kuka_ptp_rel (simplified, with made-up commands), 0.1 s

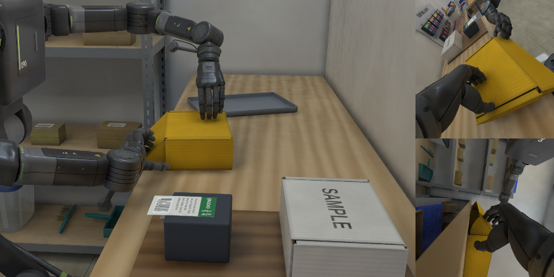R joints 32 59 -53 96 -26 53 15, 425 -146 861, 60 72 -36, -64 69 33, 63, tips 15 8 125, 21 87 125, 4 85 125, -13 86 121, -27 88 109. L joints 93 31 -96 77 -61 57 130, 536 71 918, 1 0 -100, -8 100 0, 61, tips 14 -9 124, 21 -85 125, 4 -85 125, -12 -86 122, -28 -88 109. Torso joints 270. Base. Camera 590 -1313 1302, -3 95 -32, 100 3 1

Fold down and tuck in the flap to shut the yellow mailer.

R: PTP_REL {A1 2.41, A2 1.71, A3 -1.99, A4 1.62, A5 0.33, A6 -0.36, A7 8.10}
R: GRIP(55.3)
R: SET_thumb({thumb_x 0.0, thumb_y 1.0, thumb_z 0.0})
R: SET_index({index_x -1.0, index_y 3.9, index_z 0.1})
R: SET_middle({middle_x 0.0, middle_y -2.0, middle_z 0.0})
R: SET_ring({ring_x 0.0, ring_y -1.0, ring_z 0.0})
R: SET_little({little_x 0.0, little_y -1.0, little_z 0.0})
L: PTP_REL {A1 0.01, A2 0.03, A3 0.00, A4 0.07, A5 -0.02, A6 -0.02, A7 0.03}
L: GRIP(62.1)
